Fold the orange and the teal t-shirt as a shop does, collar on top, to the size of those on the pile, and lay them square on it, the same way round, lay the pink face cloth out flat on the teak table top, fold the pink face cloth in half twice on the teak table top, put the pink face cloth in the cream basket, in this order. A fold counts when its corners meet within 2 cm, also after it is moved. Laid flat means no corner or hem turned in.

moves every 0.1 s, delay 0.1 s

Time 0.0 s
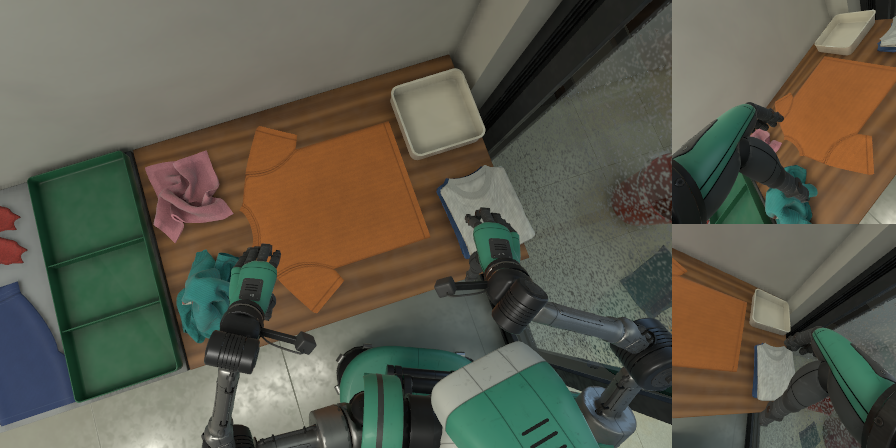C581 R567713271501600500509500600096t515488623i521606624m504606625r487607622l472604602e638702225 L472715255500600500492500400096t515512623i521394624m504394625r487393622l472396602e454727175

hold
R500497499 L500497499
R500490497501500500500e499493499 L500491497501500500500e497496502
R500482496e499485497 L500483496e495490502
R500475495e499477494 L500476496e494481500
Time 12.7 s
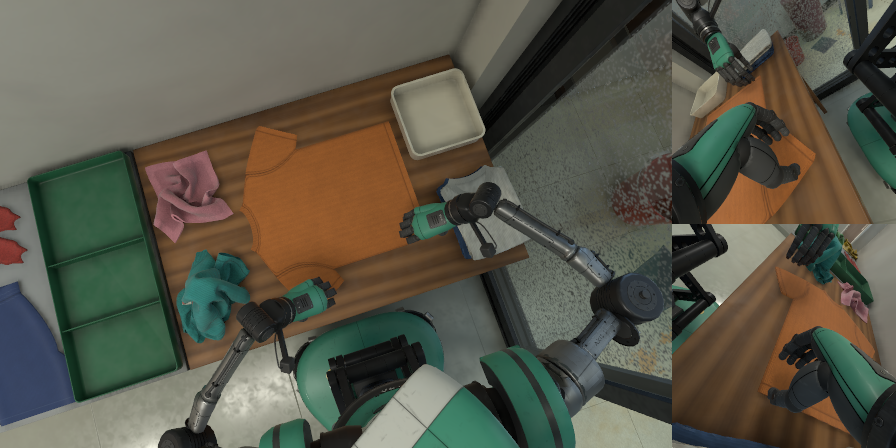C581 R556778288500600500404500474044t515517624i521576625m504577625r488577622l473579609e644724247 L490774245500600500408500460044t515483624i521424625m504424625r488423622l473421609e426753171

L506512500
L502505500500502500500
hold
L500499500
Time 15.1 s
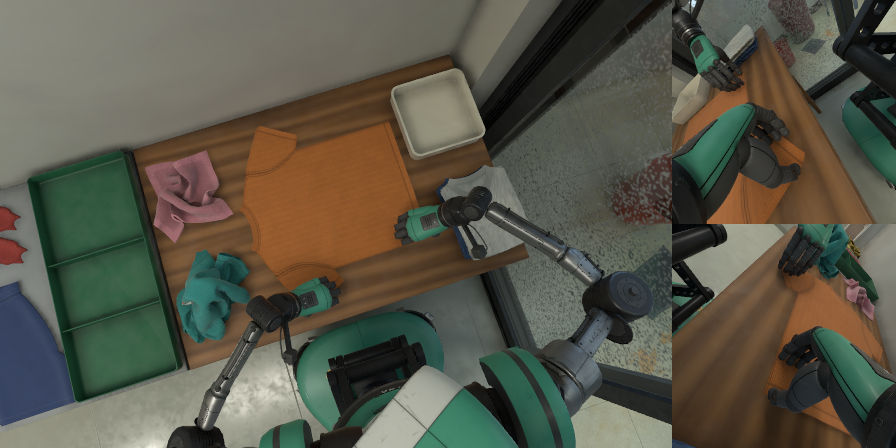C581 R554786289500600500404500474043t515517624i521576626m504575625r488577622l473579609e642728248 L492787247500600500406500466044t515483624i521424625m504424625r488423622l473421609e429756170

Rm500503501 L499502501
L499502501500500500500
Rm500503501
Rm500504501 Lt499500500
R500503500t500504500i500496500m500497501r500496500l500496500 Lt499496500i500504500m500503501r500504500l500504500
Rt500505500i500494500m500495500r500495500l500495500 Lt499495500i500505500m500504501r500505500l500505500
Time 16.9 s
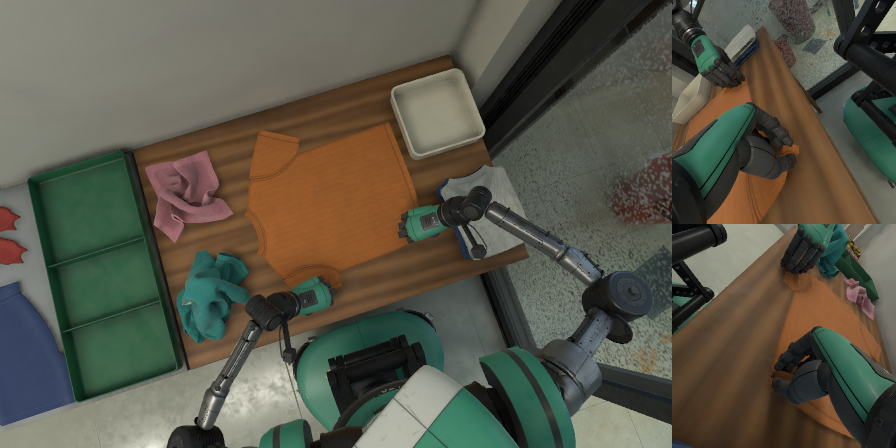C581 R554786289500600500404500474009t515533624i521555626m504558625r488557622l472559609e642728248 L491787248500600500406500466011t515467625i521443626m504438625r488442622l472441609e429756170

Rt500506500i500492498m500495500r500494500l500495500 Lt500494499i500506499m500505500r500506500l500505500
Rt500507499m500495500r500494500l500495500 Lt500494500i500506499m500505500r500506500l501505500
Rt500502500m500495500r500494500l501494500 Lt500494500i500506499m500505500r500506499l501506500
Ri500497499m500494500 Lm500505500r500505499
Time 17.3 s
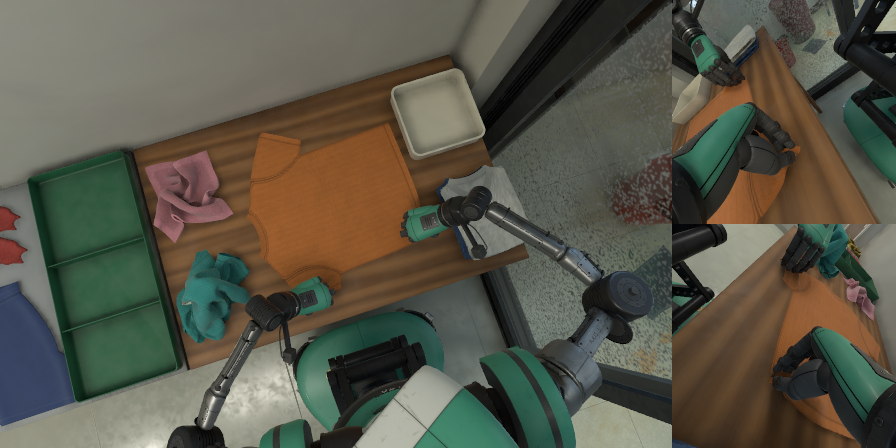C581 R554786289500600500404500474003t514535625i522551626m504553626r487550622l472553609e642728248 L491787247500600500406500466003t515463625i521448626m504443625r487449622l472447609e429756170

Ri499498499m500494499 Lt500498499m500506500
Rt502516495i499493497m500497498 Lt501492498m500502499
Rt504533486i498484493m500493495 Lt503474490i498513495m500506497
Rt507545475i497476488m501489493 Lt505458479i497521490m501509494
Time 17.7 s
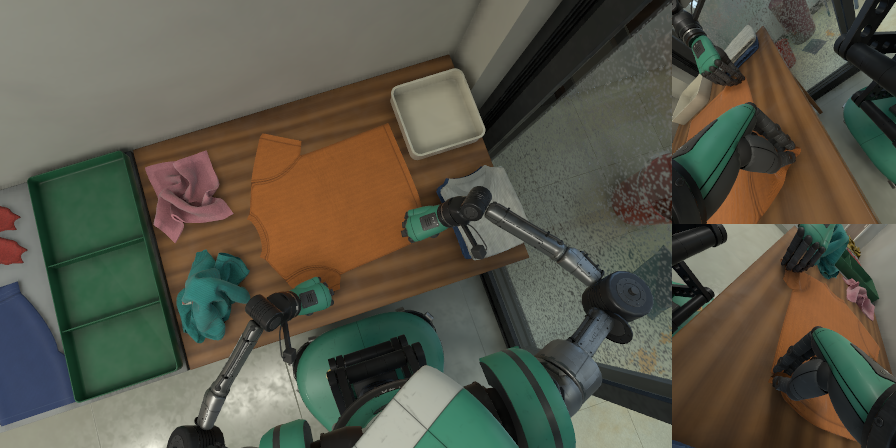C581 R554786289500600500404500474000t514536625i521551625m504550625r487547622l473549609e642728248 L492787248500600500406500467001t514464626i522449626m504446626r487452622l473451609e429756170

Rt507545473i497474486m501488493 Lt507450470i497527486m501512493
hold
Rt507544473
hold
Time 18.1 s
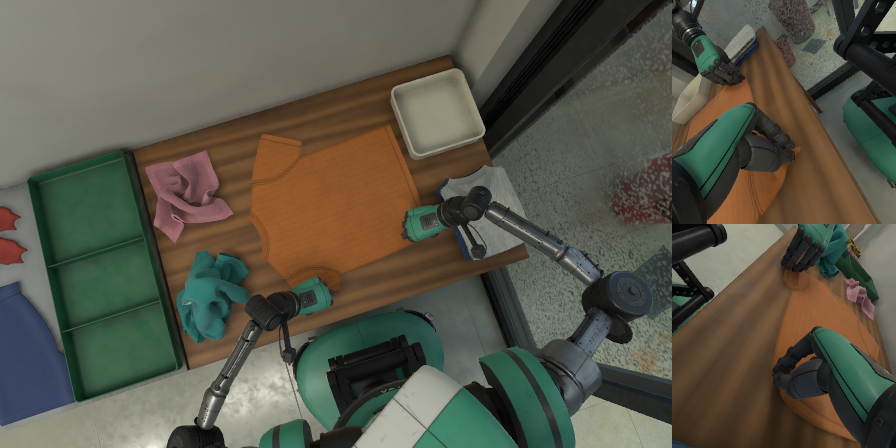C581 R554786289500600500404500474000t516538624i522551626m508551625r487547622l473549609e642728248 L491787247500600500406500466000t515462625i521448626m504447625r487452622l473451609e429756170

Li497528485
hold
R501500500498500499500 L499496501
R501496501497500499500 L499488502499500499500
R500492503496500499500 L498480505498500499500
R499488505495500499500 L498474507497500499500
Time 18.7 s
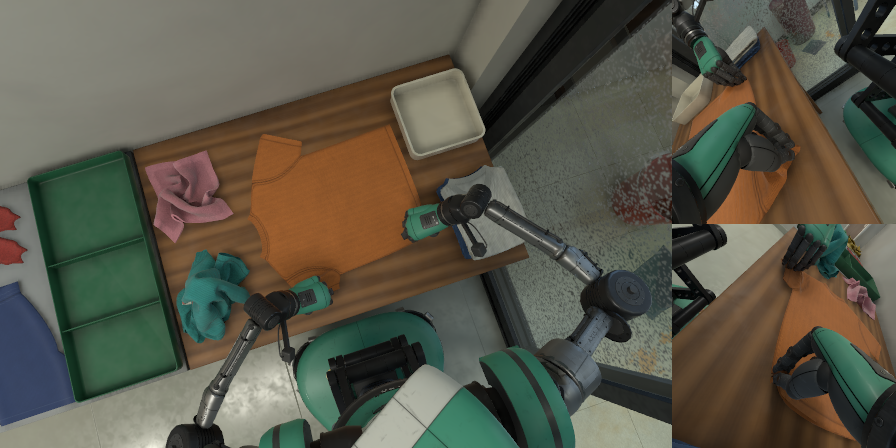C581 R554785289501600498403500474000t516538624i522551626m508552626r487547622l473549609e642729248 L491785248501600499406500467000t515461625i521448626m504447625r487452622l473451609e428756171

R498486507494500498500 L496471510496500499500
R498485508494500498500 L495470513495500499500
R497486509493500498500 L493471517495500499500
R497487510492500498500 L493473520496500498500
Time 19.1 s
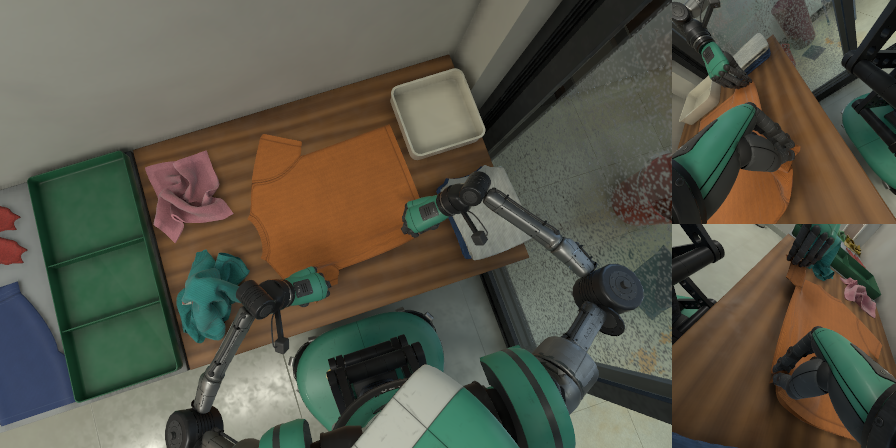C581 R553780291503599490404500474000t516538624i522551626m508552626r487547622l473549609e638729251 L490773252502600494406500467000t515461625i521448626m504447625r487452622l473451609e428755180

R496489512492500497500 L492476524495498498500
R496490514491500497500 L490479527495497498500
R495492515491500497500 L489482530494496498500
R494493516491500497500 L488485533495496498500
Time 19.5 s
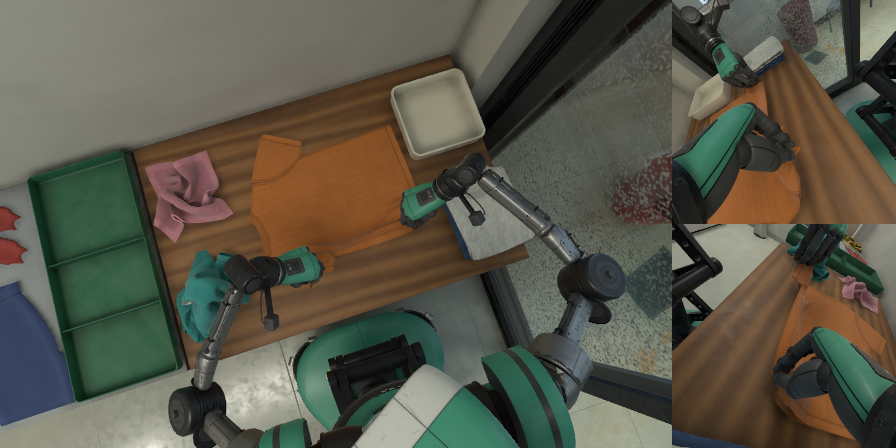C581 R552775296506597478404500474000t516538624i522551626m508552626r487547622l473549609e632731257 L486763262505599487407501464000t515461625i521448626m504447625r487452622l473451609e430753192

R494495516492500498500 L488488534495496498500
R495496515493500498500 L488491533496497499500
R496498513494500498500 L489494530496497499500
R496498512495500498500 L490496526497498499500
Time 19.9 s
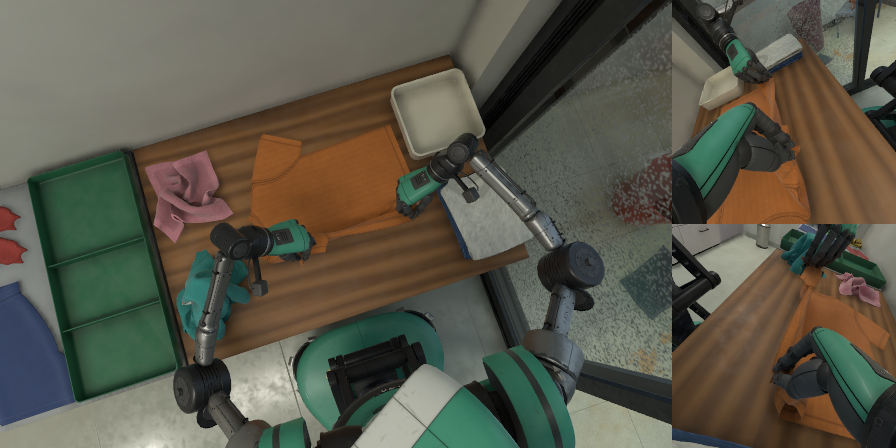C581 R550773302509594467404500474000t516538624i522551626m508552626r487547622l473549609e623732263 L482759275509598480408500460000t515461625i521448626m504447625r487451622l473451609e433749204

R497499508 L493497517499498499500
L497498508500499500500
hold
hold
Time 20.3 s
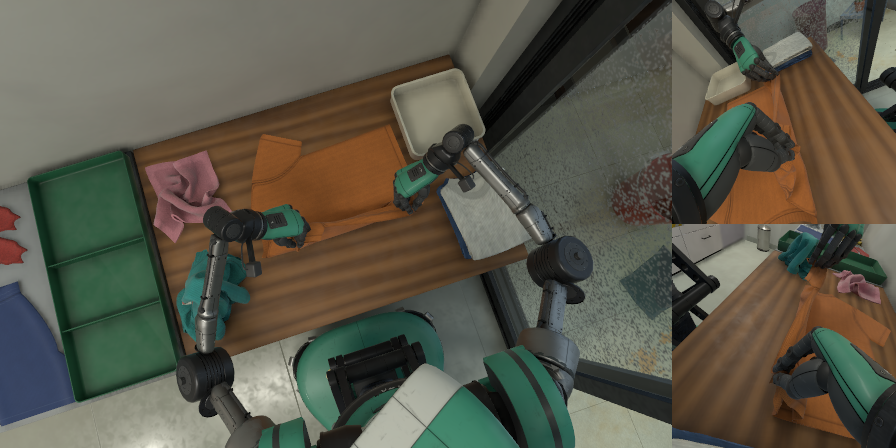C581 R549773305510593464404500474000t516538624i522551626m508552626r488547622l473549609e617732266 L480758281510597478409500458000t515461625i521448626m504447625r487451622l473451609e435746210

L500500499
hold
hold
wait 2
R501502498 L500502497
